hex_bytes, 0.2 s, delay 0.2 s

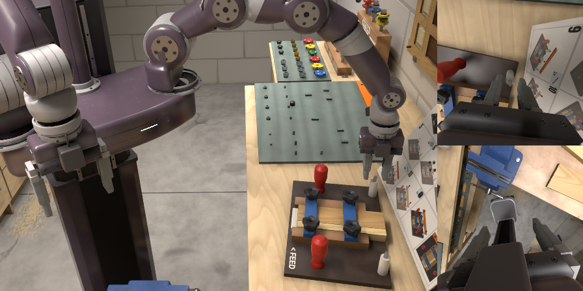R -257 468 591, 0 100 0, -84 0 -55, 94. L 363 691 916, 0 100 -1, 99 -1 -17, 34. Base. Camera 1630, -2 54 84, 100 4 0

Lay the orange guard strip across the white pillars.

7FF7FC7FF80080080000096280D7B77F68014DA718800800800
